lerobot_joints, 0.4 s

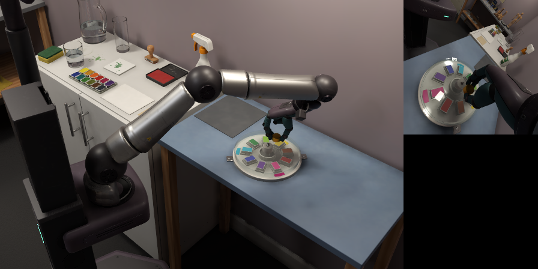R joints 14 54 -6 46 29 109 -138, 591 -89 89, 0 0 -100, -53 85 0, 19, tips 15 30 124, 24 65 125, 6 64 125, -10 42 56, -22 42 51. Torso joints 529. Base. Camera -180 -966 1006, 39 68 -62, 87 -50 0
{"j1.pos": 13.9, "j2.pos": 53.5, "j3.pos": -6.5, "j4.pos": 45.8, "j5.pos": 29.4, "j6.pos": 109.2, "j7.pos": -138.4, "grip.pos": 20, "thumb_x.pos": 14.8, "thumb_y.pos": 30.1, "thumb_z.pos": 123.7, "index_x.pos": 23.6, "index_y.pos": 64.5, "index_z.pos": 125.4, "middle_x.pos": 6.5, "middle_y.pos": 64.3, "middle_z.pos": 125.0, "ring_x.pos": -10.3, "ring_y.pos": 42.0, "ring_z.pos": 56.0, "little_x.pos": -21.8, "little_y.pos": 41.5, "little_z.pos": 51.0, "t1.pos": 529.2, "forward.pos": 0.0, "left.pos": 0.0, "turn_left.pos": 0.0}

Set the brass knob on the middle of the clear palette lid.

{"j1.pos": 11.5, "j2.pos": 51.2, "j3.pos": -5.5, "j4.pos": 50.7, "j5.pos": 22.1, "j6.pos": 110.8, "j7.pos": -150.1, "grip.pos": 5, "thumb_x.pos": 17.0, "thumb_y.pos": 47.6, "thumb_z.pos": 117.9, "index_x.pos": 21.9, "index_y.pos": 54.9, "index_z.pos": 122.3, "middle_x.pos": 6.1, "middle_y.pos": 56.5, "middle_z.pos": 121.8, "ring_x.pos": -10.5, "ring_y.pos": 42.3, "ring_z.pos": 55.8, "little_x.pos": -21.4, "little_y.pos": 41.5, "little_z.pos": 50.9, "t1.pos": 529.3, "forward.pos": -0.2, "left.pos": 0.2, "turn_left.pos": 0.0}
